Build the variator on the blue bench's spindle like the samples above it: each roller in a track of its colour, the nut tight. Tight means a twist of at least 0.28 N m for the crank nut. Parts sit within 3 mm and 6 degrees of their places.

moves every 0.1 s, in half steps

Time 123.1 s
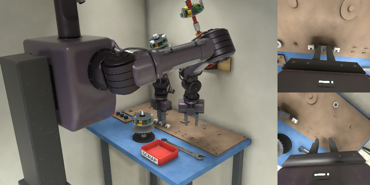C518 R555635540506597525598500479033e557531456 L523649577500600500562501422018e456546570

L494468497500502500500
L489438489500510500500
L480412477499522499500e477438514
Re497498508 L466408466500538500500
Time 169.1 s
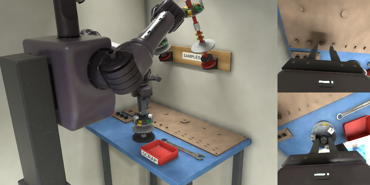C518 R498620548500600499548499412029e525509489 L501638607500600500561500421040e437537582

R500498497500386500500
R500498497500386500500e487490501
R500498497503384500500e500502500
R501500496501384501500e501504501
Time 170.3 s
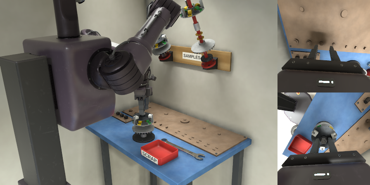C518 R498620548500600500503500600029e521506489 L501638607500600500561500421040e436537582

R500498497500392500471
R500498497500432500500
hold
hold
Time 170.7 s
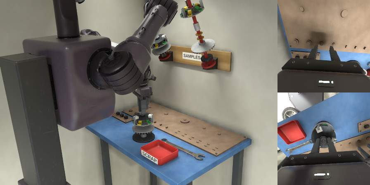C518 R498620548500600500463500593019e519504489 L501638607500600500561500421040e437537582

hold
hold
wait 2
R500500497500548500500
R500500497500596500500
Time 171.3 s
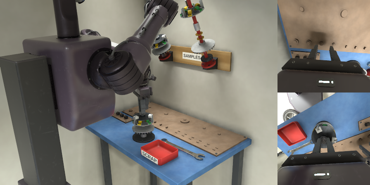C518 R498620548500600500477500597018e520505489 L501638607500600500561500421040e437537582

R500500497501614501500
R500500497501616501500
R500500497500614500500
R500500497500614500500
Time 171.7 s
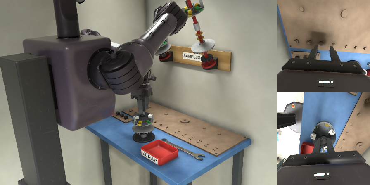C518 R498620548500600500559500581018e527512489 L501638607500600500561500421040e437537582

R500500497500616500500
R499500496500616500500
R499500496500614500500e516532502
R499500496500614500500
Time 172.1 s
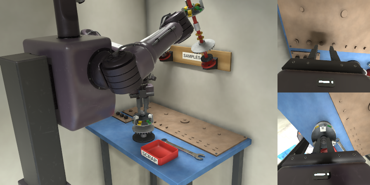C518 R499620548500600500600500507018e532519489 L501638607500600500561500421040e436537582

R499500496500616500500
R499500496500616500500
R499500496500614500500e504514501
R499500496500614500500e500508503
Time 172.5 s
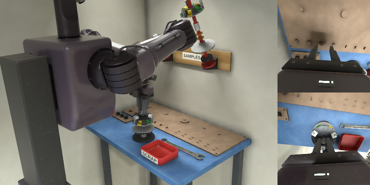C518 R499621548500600500569500428018e535525488 L501638607500600500561500421040e436537582

R499500496500614500500e499502501 L499498496
R499500496500616500500e499502501
R499500496500616500500e499500501
R497500497500616500500e497500503
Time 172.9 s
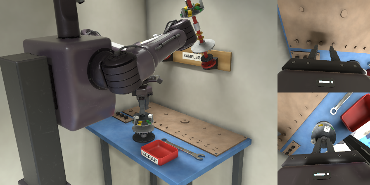C518 R499621548500600500489500401018e535525488 L501638607500600500561500421040e436537582

R497500497500614500500e500506503
R497500497500614500500e499500501
R497500497500616500500e497502503
R497500497500616500500e499502501
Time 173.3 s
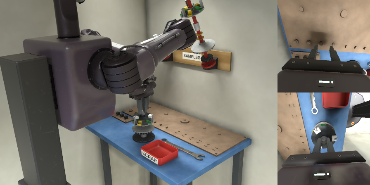C518 R499621548500600500417500444018e535525488 L501638606500600500561500421040e437537582

R499500499501616501500e503508500
R499500499501608501511e501506501
R499500499500566500500
R499500499500522500500
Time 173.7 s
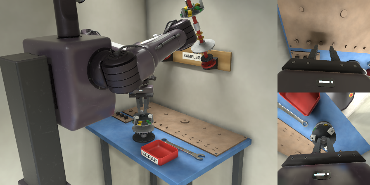C518 R498621547500600500401500513018e535525488 L501638606500600500561500421040e437537582

R499500499501504501500
hold
hold
R501498496500492500500
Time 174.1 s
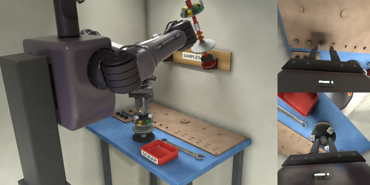C518 R498621548500600500401500514029e535526488 L501638607500600500561500421040e437537582

R501498496500456500500e493486501
R500498497500418500500
R500498497501400499500e483470503
R499498496500396500500
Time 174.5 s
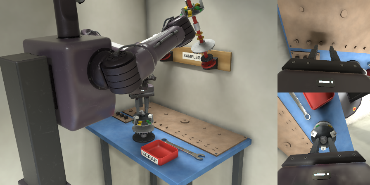C518 R498621548500600500407500464029e533521488 L501638607500600500561500421040e436537582

R499498496500396500500
R500498497500396500500e482472504
R500498497500396500500
R500498497501398501500e476470504
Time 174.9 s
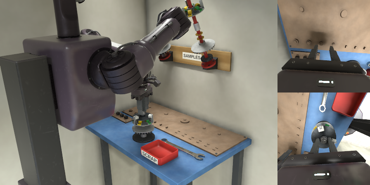C518 R498621548500600499460499408029e529515489 L501638607500600500561500421040e437537582

R500500497501398501500
R500498497501396499500
R500498497501396499500
R500498497500396500500
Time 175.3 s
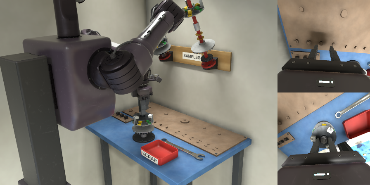C518 R498621548500600500537500407029e524508489 L501638607500600500561500421040e437537582

R499498496500396500500e483488503
R500498494500398500500e496500501
R501498496500398500500e503506503
R500500497500404500471
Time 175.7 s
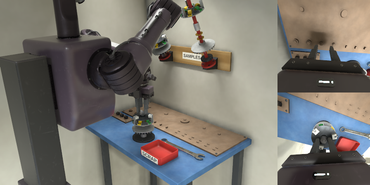C518 R498621547500600499592499460029e522506489 L501638607500600500561500421040e437537582

R500500497500440500500e497500503
R500498497501478501500
hold
hold
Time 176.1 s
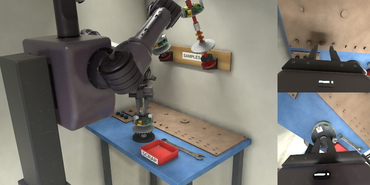C518 R499621548500600500599500486019e522506489 L501638607500600500561500421040e437537582

hold
hold
hold
R499500496500544500500
R499500496500590500500
